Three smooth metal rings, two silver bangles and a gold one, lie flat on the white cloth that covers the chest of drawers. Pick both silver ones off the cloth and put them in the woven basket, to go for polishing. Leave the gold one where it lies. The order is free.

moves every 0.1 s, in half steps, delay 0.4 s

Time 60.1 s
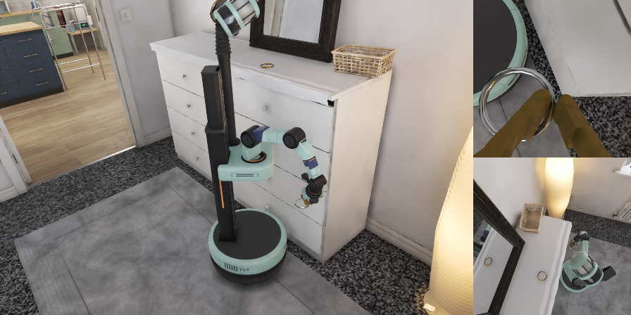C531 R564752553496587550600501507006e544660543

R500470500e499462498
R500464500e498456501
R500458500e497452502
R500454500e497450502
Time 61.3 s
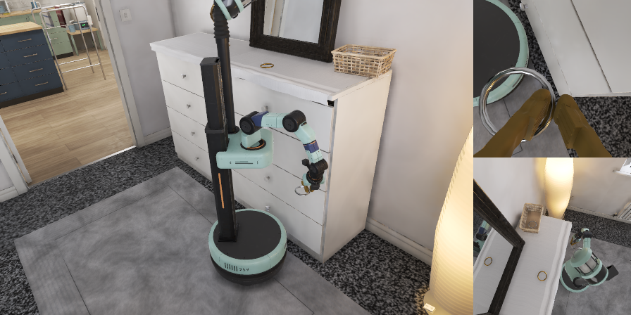C531 R564731553496587550600501507006e544639543

R500464500e498456501
R502464499e498456501
R502464499e498456501
R500468500e500458500
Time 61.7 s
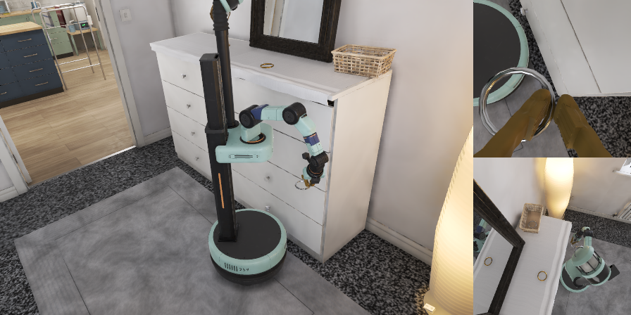C531 R564723553496587550600501507006e544631543

R500462500e498454501
R500464500e498454501
R500460500e498452501
R500460500e498452501
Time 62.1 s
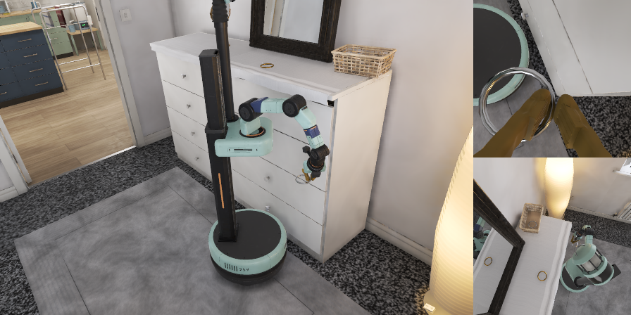C531 R564715553496587550600501507006e544623543

R500460500e498452501
R500462500e498454501
R500462500e498454501
R500466500e497456500
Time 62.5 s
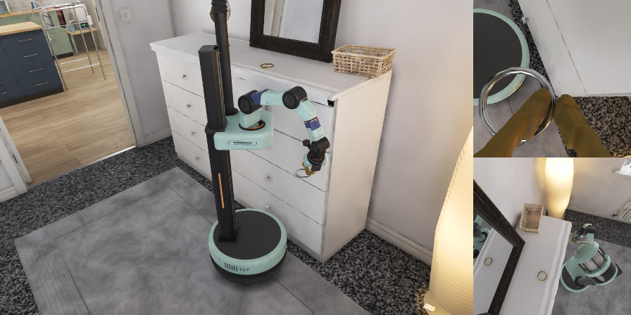C531 R564707553496587550600501507006e544614543

R500464500e499456498
R500460500e497452500
R499458498e498452501
R500462500e498454501
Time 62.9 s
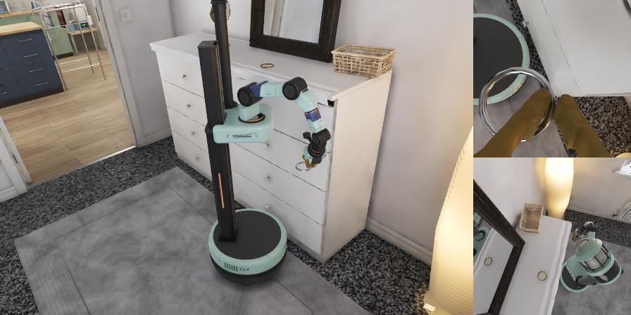C531 R564698553496587550600501507006e544606543

R500464500e500456500
R502460499e498452501
R502460499e498452501
R500460500e498452501
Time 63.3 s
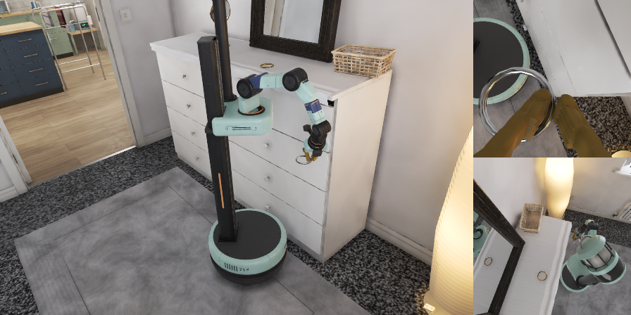C531 R564689553496587550600501507006e544597543

R500460500e498452501
R500460500e498452501
R500462500e498454501
R500464500e498454501
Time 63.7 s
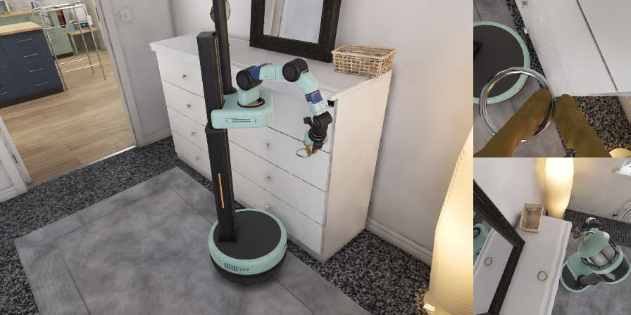C531 R564681553496587550600501507006e544588543

R500462500e498454501
R500462500e498454501
R500464500e498456501
R500466500e498458501
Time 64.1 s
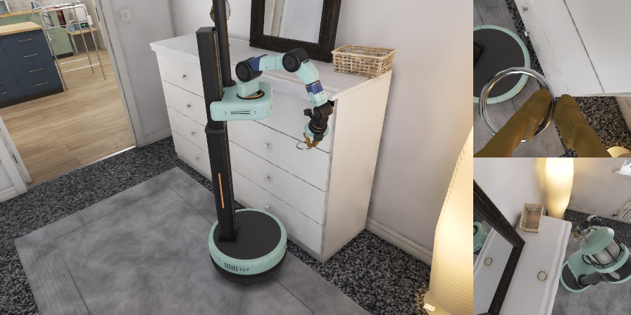C531 R564672553496587550600501507006e544580543

R500468500e498460501
R500468500e498460501
R500468500e498460501
R500468500e500460500
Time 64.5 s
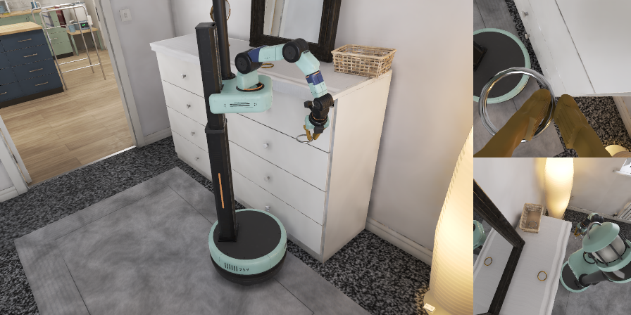C531 R564664553496587550600501507006e544571543

R500472500e500462497
R502480499e500470497
R500488497
R500492500e498484501
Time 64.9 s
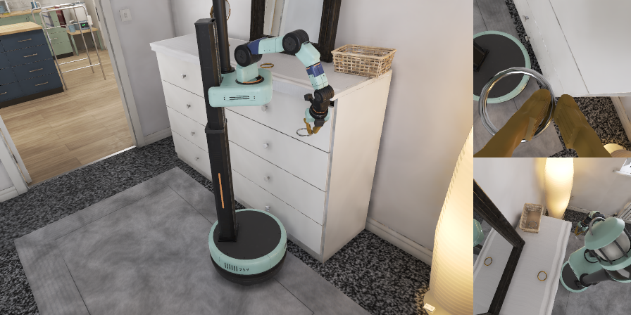C531 R564657553496587550600501507006e544564543

R500496500
hold
hold
hold
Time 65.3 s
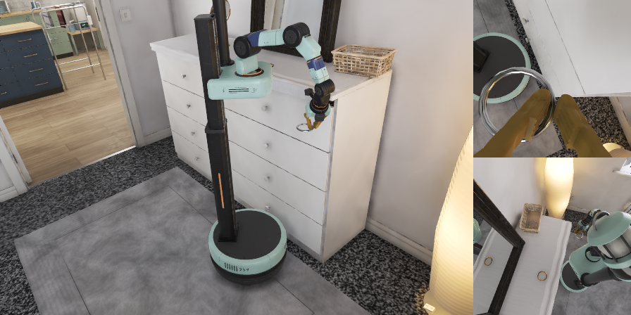C531 R564653553496587550600501507006e544560543

R500470500
R500438500
R498416501
R498406501
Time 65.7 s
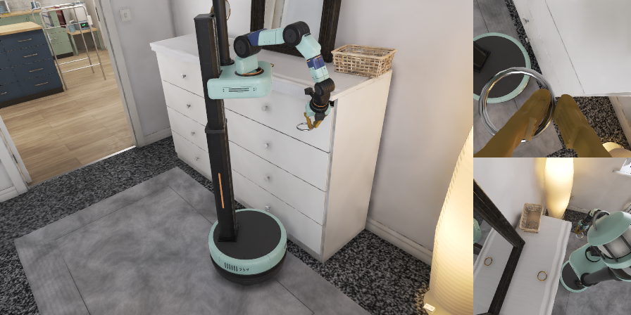C531 R564652553496587550600501507006e544560543

R498402501
R500402500
R500400500502500499500
R502400503502504499500
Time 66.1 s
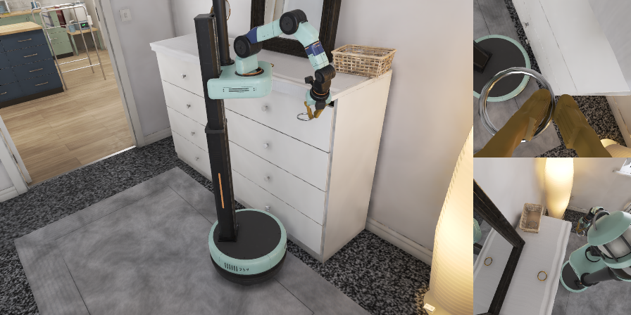C531 R564636553497587549600500506006e540547546

R508404514500508497500
R520412528498512494500
R533424545497518490500
R545438562496522488500
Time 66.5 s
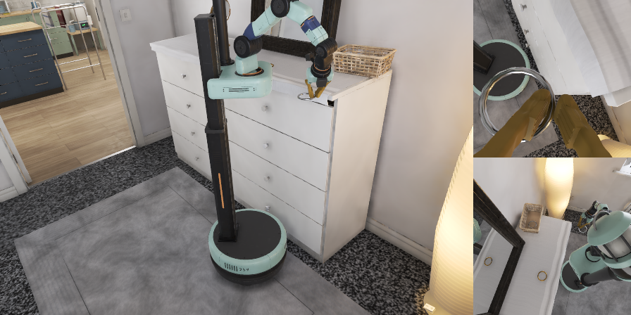C531 R564614553498587549600499505006e533535552

R553454573496524488500
R558466577495526486500
R562476579495530484500
R562480579494532482500
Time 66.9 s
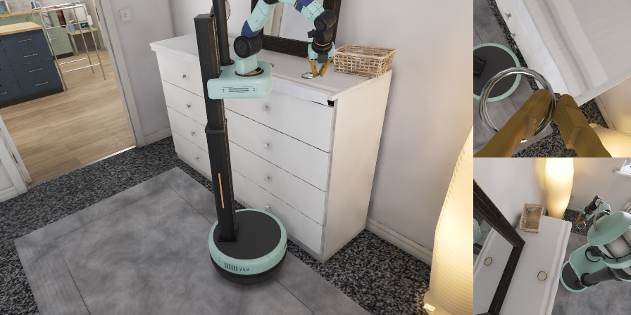C531 R570598562509589545600493493006e526527562

R562480579494532482500
R562480579494532482500
R562482579494530482500
R560482580494528482500
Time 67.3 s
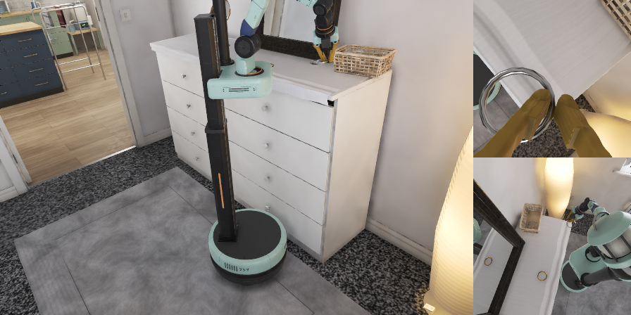C531 R583592578526589536595483474006e522523571

R563482580495526484500
R564486582497524485500
R566494581497522485500
R568502580498518487500
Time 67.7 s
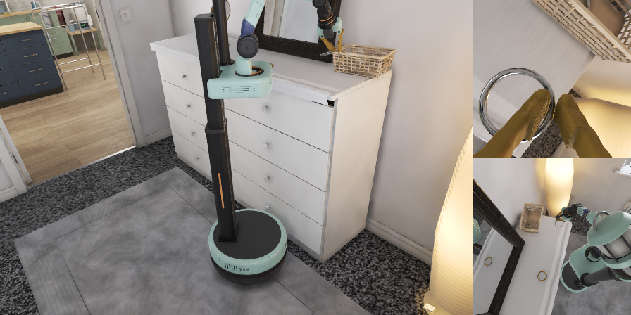C531 R596588594543587523584470455006e522522578

R565508576499514491500
R562512569500508493500
R555514559501504494500
R546514550
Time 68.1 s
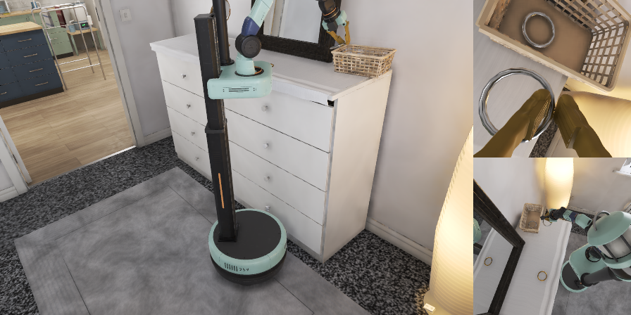C531 R609586611553584512573461444006e531528587

R535512539
R524508527
R513504515
hold
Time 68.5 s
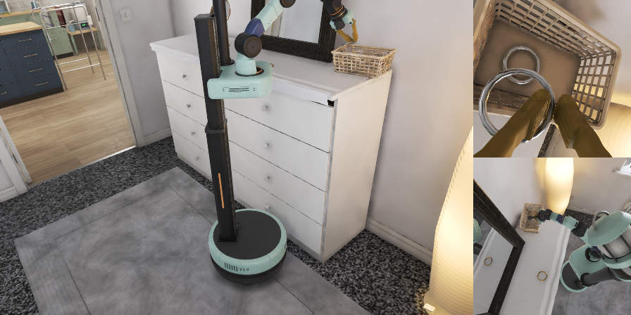C531 R621589623556583508570459441006e542540596

hold
hold
hold
hold
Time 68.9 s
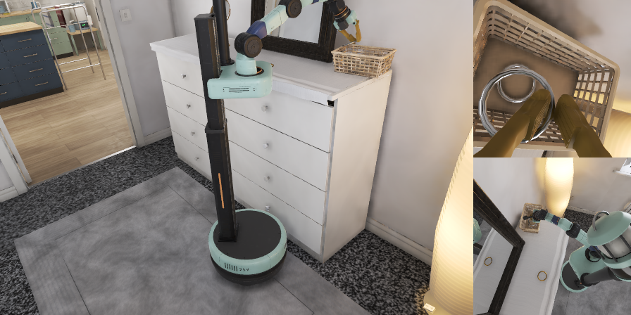C531 R625589627556582509570459441006e546547599

R497504500
hold
hold
hold
R503524498
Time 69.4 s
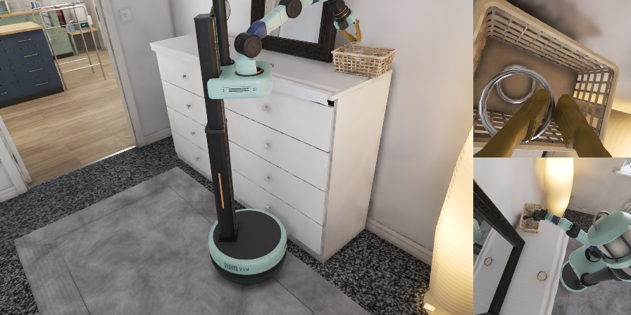C531 R625589627556582509570459441006e546547599

R508550497500502500500
R512568499
R513574501
R512568499
R509558499
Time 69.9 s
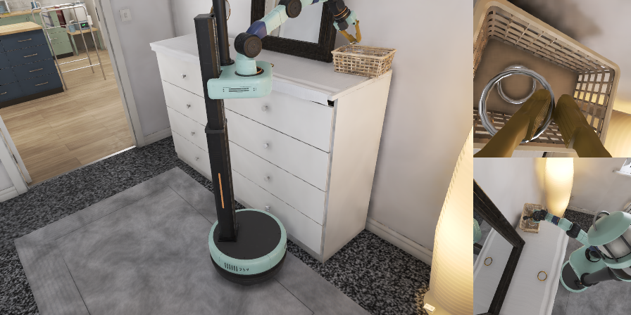C531 R625592627556582509570459441006e547548599

R507544500
R504532499499500498516
R502518499
hold
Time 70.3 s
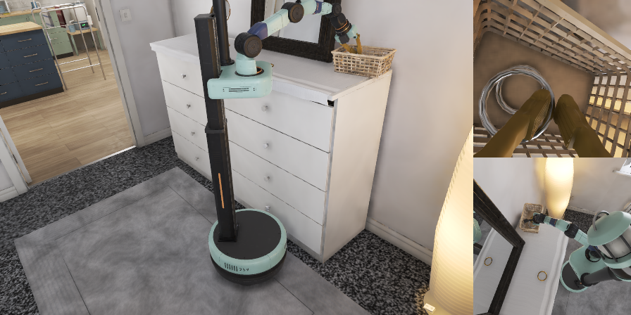C531 R628607627556582508569459441006e549554600

hold
hold
hold
R500502500
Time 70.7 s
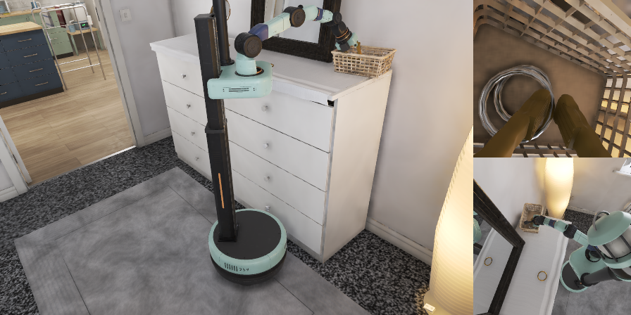C531 R629612627557582508569458441008e550556600

hold
hold
R494470499
R489436498
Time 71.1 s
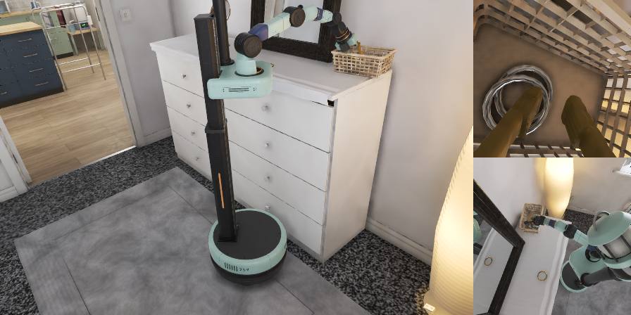C531 R628612627557582508569458441022e550556600

R482414499
R476408495500500500524
R462412488
R443424479500500503540
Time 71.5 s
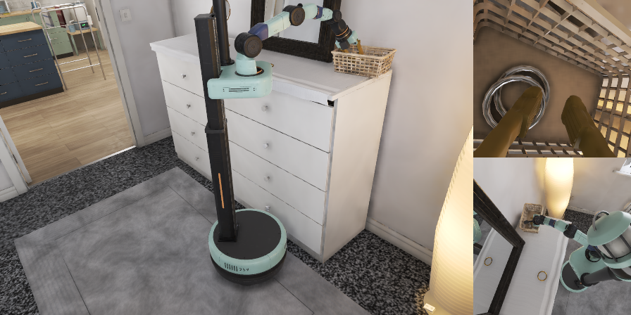C531 R628606627557582508569458441022e549552600

R426440470500500503540
R417452464500500500540
R421464466500500500540
R434472474500500503540
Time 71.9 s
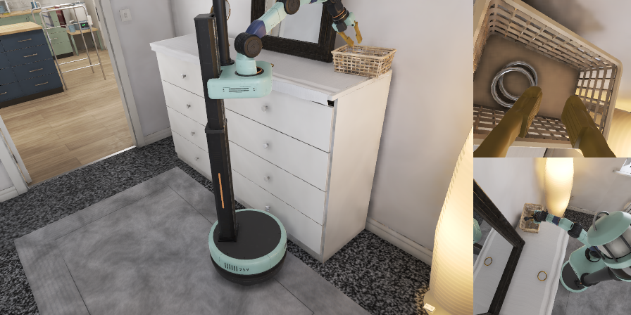C531 R620587625557582508569458441022e541539597

R462486485
R488500494
hold
hold
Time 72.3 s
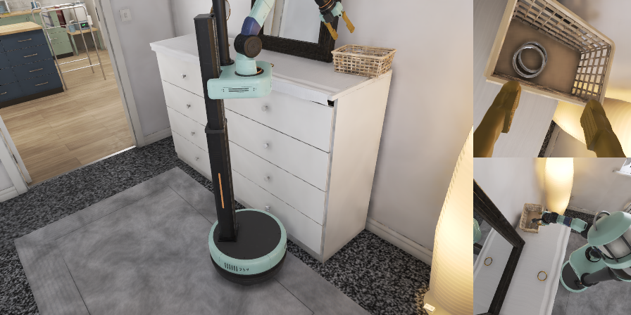C531 R604578619557581509569458441062e526526589

hold
hold
hold
hold
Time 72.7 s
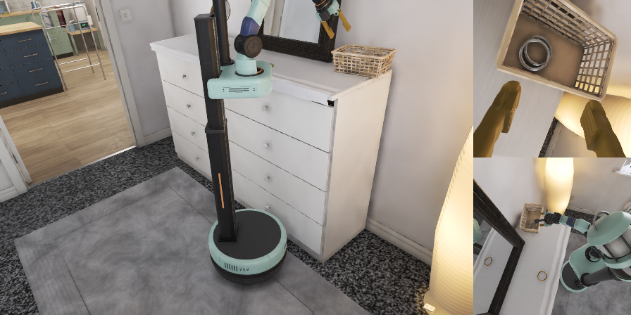C531 R603577618556582509569459441072e525525589

hold
hold
hold
hold
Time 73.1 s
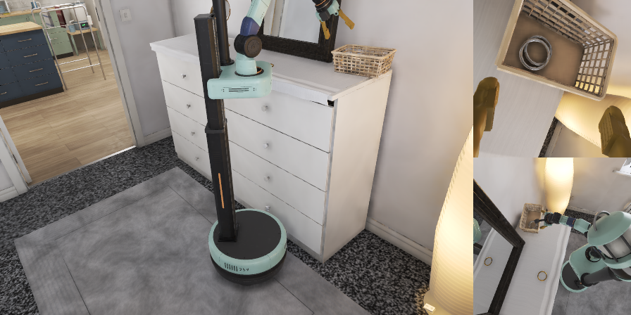C531 R603577618556582509569459441100e525525589

hold
hold
hold
hold
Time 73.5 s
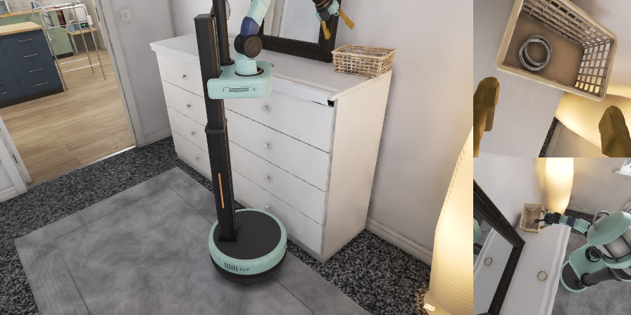C531 R603577618556582509569459441100e525525589

hold
hold
hold
hold
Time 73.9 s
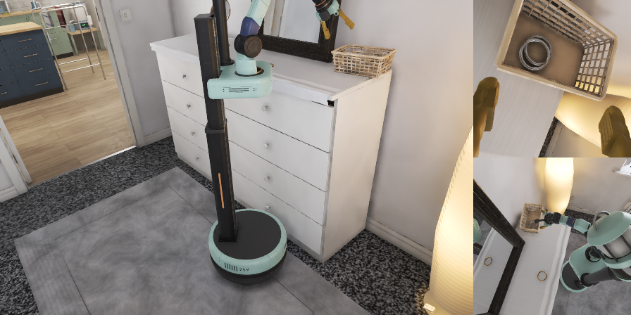C531 R603577618556582509569459441100e525525589

done
